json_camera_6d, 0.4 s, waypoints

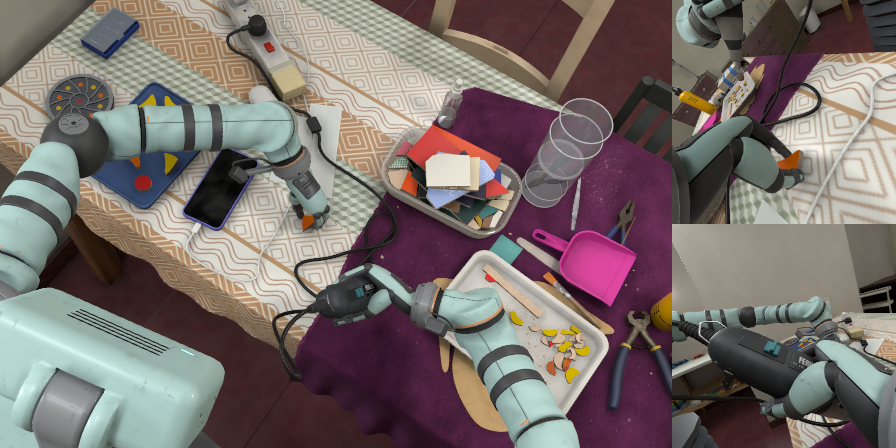R -2 112 1055, -91 41 12, -36 -88 30, 13, tips 11 14 106, 21 47 104, 5 33 91. L -48 -7 1273, -7 43 90, -76 -61 23, 10, tips 13 -23 105, 13 -54 106, 5 -37 58. Base. Camera 1155, 7 -44 -90
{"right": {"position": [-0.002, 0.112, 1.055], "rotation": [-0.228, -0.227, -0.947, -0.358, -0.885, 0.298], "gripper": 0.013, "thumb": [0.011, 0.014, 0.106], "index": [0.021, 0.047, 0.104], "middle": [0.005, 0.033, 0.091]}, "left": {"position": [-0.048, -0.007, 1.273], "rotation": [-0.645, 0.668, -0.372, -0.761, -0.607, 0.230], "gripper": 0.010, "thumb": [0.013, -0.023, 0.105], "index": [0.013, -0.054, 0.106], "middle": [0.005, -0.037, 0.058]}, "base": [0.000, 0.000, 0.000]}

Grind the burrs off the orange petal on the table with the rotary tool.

{"right": {"position": [-0.002, 0.111, 1.054], "rotation": [-0.232, -0.226, -0.946, -0.358, -0.885, 0.299], "gripper": 0.000, "thumb": [0.015, 0.029, 0.105], "index": [0.017, 0.033, 0.099], "middle": [0.005, 0.029, 0.087]}, "left": {"position": [-0.047, -0.005, 1.272], "rotation": [-0.900, 0.363, -0.244, -0.431, -0.825, 0.365], "gripper": 0.000, "thumb": [0.013, -0.029, 0.103], "index": [0.013, -0.048, 0.104], "middle": [0.005, -0.037, 0.057]}, "base": [0.000, 0.000, 0.000]}
